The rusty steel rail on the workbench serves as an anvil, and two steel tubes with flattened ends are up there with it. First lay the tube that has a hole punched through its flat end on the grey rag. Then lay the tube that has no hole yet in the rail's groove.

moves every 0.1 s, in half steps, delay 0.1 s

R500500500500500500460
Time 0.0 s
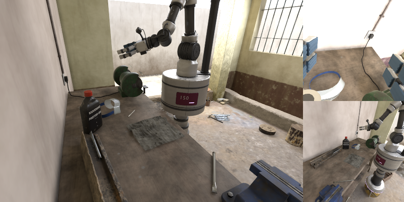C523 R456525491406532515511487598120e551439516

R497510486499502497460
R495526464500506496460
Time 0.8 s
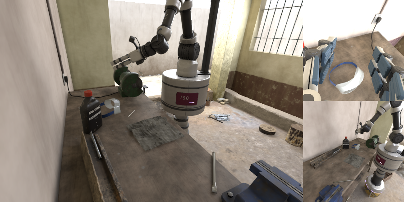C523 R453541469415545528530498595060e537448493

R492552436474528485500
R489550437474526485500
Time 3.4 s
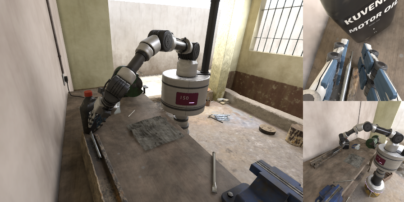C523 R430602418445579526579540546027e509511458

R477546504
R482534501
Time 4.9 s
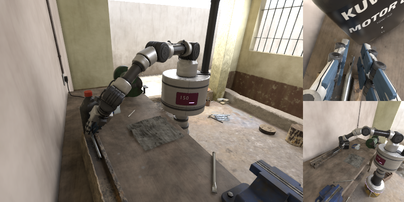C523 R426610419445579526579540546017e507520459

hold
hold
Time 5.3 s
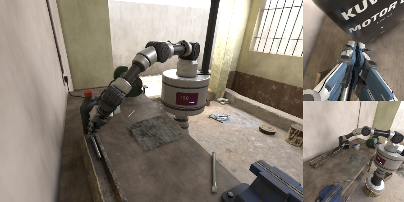C523 R426610419445579526579540546003e507520459

hold
hold
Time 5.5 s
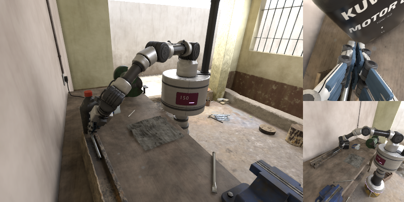C523 R426610419445579526579540546003e507520459

hold
hold
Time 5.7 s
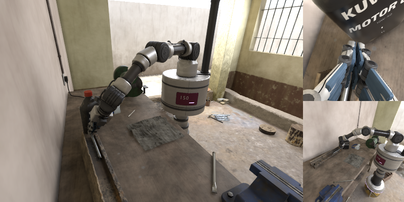C523 R426610419445579526579540546002e507520459

R503492499
R506480496
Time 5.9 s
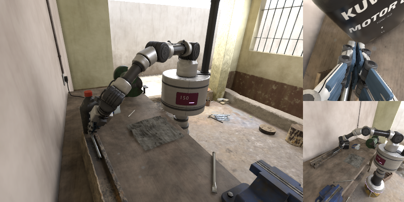C523 R426610419445579526579540546002e507520459

R509460493
R517448494
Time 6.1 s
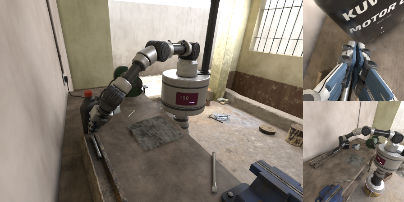C523 R426608418444579526579540546002e507519458

R536444497499496497500
R559452504502490494500
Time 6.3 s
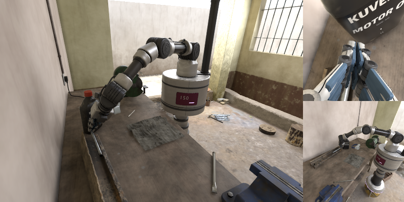C523 R428603418444579526579540546002e508514458

R571466507505480493500
R571480507507474492500
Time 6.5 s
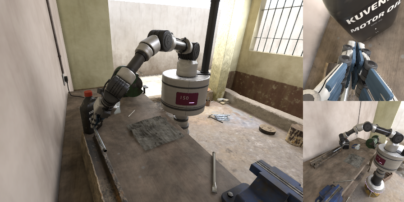C523 R435597418445580524577539550002e512500459

R560492507508468490500
R549496507508466490500
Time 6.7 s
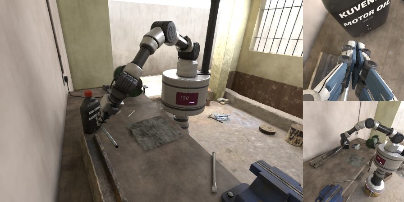C523 R442596419444581520573536559002e515493460

R545498507508464490500
R545498507508464490500
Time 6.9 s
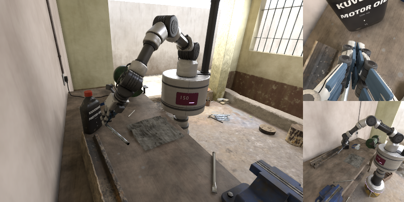C523 R446595420445582516566532568002e517488461

R545500506510462491500
R543502505510464491500
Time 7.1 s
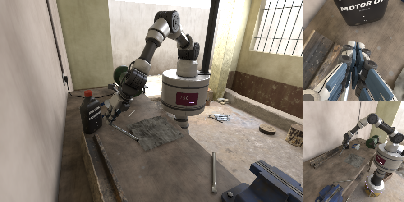C523 R451595420445583511557527577002e519484462

R543504505512464492500
R543504507511464494500
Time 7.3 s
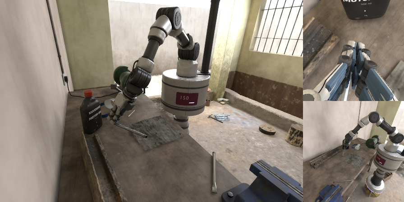C523 R454596420446584508550524583002e520482463

R543506507510464496500
R543506507512464496500
